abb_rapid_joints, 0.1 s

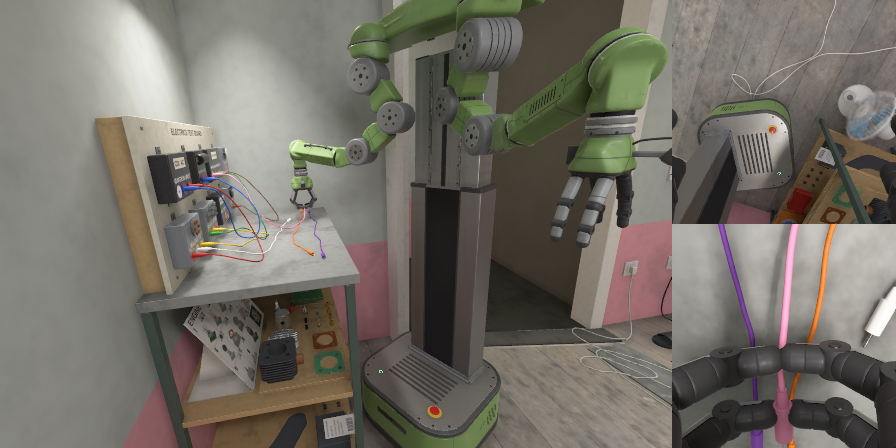R joints 73 -35 75 58 41 -121 -4, 182 -532 894, 0 -1 -100, 89 -46 1, 0, tips 18 -7 130, 18 5 130, -18 9 129, -18 -11 129. L joints 61 -44 93 67 114 155 -135, 240 478 1019, 0 -1 -100, 99 -14 0, 126, tips 18 74 147, 18 -74 147, -18 -74 147, -18 74 147. Torso joints 792. Base. Camera 876 598 1199, -58 -76 -28, -78 62 -7
T_ROB_R: MoveAbsJ [73.1,-35.0,75.4,58.2,41.5,-121.0,-4.4], vmax, fine, tool0;
T_ROB_R: g_MoveTo 0.0;
T_ROB_R: Set_thumb [17.7,-7.0,129.8];
T_ROB_R: Set_index [18.4,4.7,130.1];
T_ROB_R: Set_middle [-18.4,9.1,129.0];
T_ROB_R: Set_ring [-18.4,-11.4,128.9];
T_ROB_L: MoveAbsJ [60.6,-44.3,92.8,66.7,114.0,155.1,-134.8], vmax, fine, tool0;
T_ROB_L: g_MoveTo 126.1;
T_ROB_L: Set_thumb [18.4,74.0,146.6];
T_ROB_L: Set_index [18.4,-74.0,146.5];
T_ROB_L: Set_middle [-18.4,-74.1,146.5];
T_ROB_L: Set_ring [-18.4,74.1,146.5];
Set_torso [792.4];
Set_base [0.0,0.0,0.0];

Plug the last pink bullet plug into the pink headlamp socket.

T_ROB_R: MoveAbsJ [71.8,-31.7,77.0,57.6,44.1,-124.7,-12.3], vmax, fine, tool0;
T_ROB_R: g_MoveTo 0.3;
T_ROB_R: Set_thumb [18.1,10.6,115.7];
T_ROB_R: Set_index [18.4,-22.1,107.3];
T_ROB_R: Set_middle [-18.4,-17.1,109.8];
T_ROB_R: Set_ring [-18.4,15.3,109.9];
